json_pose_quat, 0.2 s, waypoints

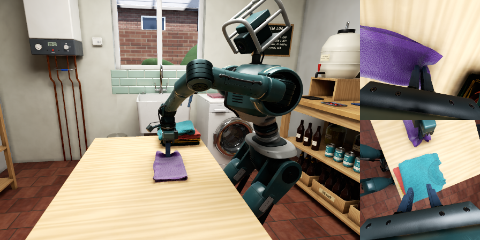R 312 -216 1010, 25 26 -93, 97 -12 22, 34. L 432 18 822, 0 -1 -100, -1 -100 1, 6. Base. Camera 522 937 1230, -15 -95 -26, -99 15 1
{"right": {"position": [0.312, -0.216, 1.010], "rotation": [0.012, -0.727, -0.662, -0.181], "gripper": 0.034}, "left": {"position": [0.432, 0.018, 0.822], "rotation": [0.003, 1.000, -0.004, 0.002], "gripper": 0.006}, "base": [0.000, 0.000, 0.000]}

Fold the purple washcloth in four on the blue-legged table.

{"left": {"position": [0.432, 0.022, 0.833], "rotation": [0.017, 1.000, -0.003, 0.002], "gripper": 0.007}}
